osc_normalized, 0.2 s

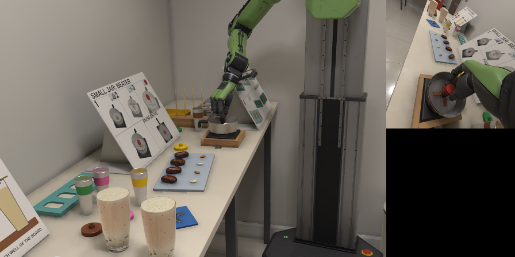R 281 -347 94, 0 0 -100, 93 -36 0, 3, tips 1 35 125, 27 61 125, 7 44 71, -10 41 62. Base. Camera 1714 226 510, -86 -42 -28, -43 90 -5

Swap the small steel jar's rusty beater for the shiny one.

[0.000, 0.000, 0.000, 0.000, 0.000, 0.000, 0.94, -0.078, -0.111, 0.021, 0.062, 0.103, 0.032, 0.000, 0.000, 0.000, 0.000, 0.000, 0.000, 0.000, 0.000, 0.000]
